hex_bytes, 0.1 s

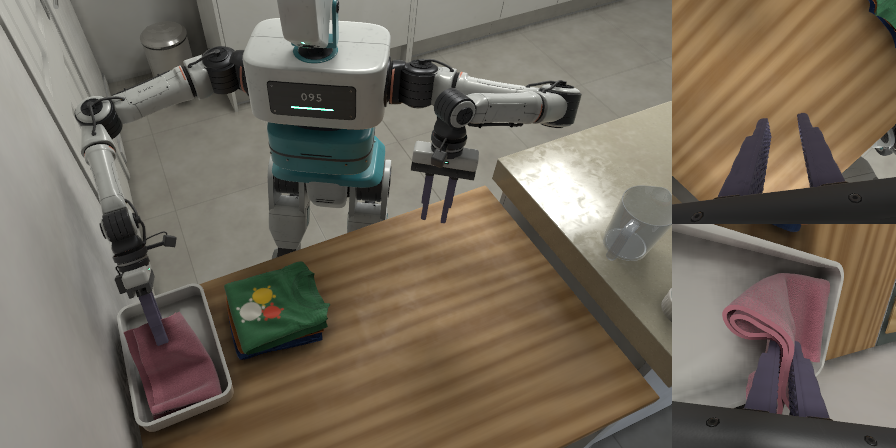R -401 1051 539, 25 76 -60, 29 -65 -70, 10. L 199 910 758, -5 98 -20, -97 0 24, 31. Base. Camera 1952, -2 78 63, 100 2 0

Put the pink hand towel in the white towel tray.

7FD7A88017DC7FA7FFF43800800800800800800C21800800800
